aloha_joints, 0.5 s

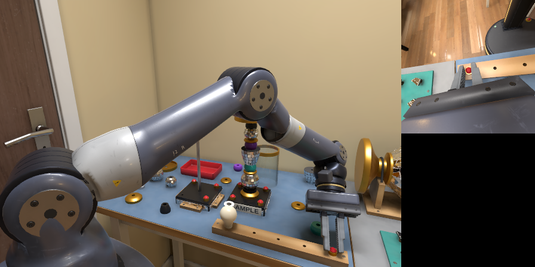R joints 35 77 43 -30 95 -37, 422 -385 39, -69 -13 -71, -18 98 -1, 17. Torso joints 461. Base. Camera -122 -348 458, 84 45 -29, 46 -89 -4
[0.603, 1.339, 0.745, -0.528, 1.655, -0.653, 0.15, 0.461, 0.000, 0.000, 0.000]

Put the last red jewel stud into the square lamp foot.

[0.584, 1.263, 0.821, -0.441, 1.710, -0.548, 0.00, 0.461, 0.000, 0.000, 0.000]
